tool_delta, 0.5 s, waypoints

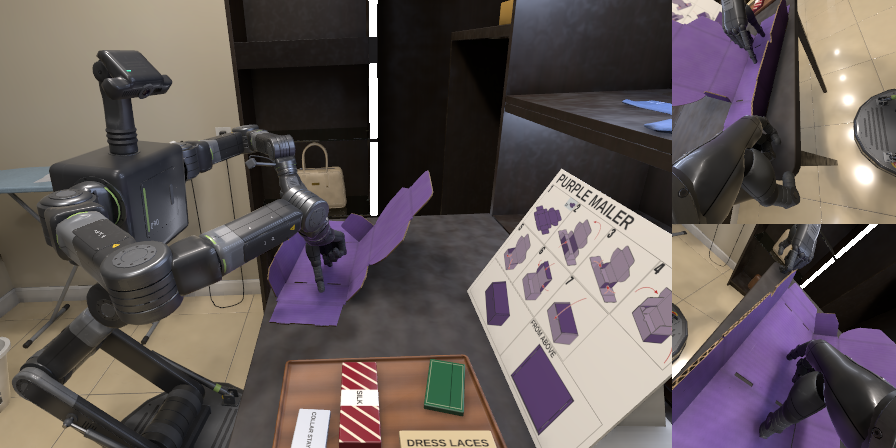R -42 470 835, 15 99 -3, 14 1 99, 71, tips 15 -12 123, 15 103 124, 6 43 75, -10 40 66, -21 39 60. L -154 474 1170, -8 99 15, -48 -17 86, 28, tips 16 -17 107, 16 -77 107, 6 -44 75, -10 -41 66, -21 -39 60. Base. Camera 484, -2 39 92, 100 4 0

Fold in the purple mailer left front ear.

R504497511503501498486t500500500i505488503m500500500r500500500l500501500 L512487502500500500501t499501500i500500500m500499500r500500501l500500500 B500500500
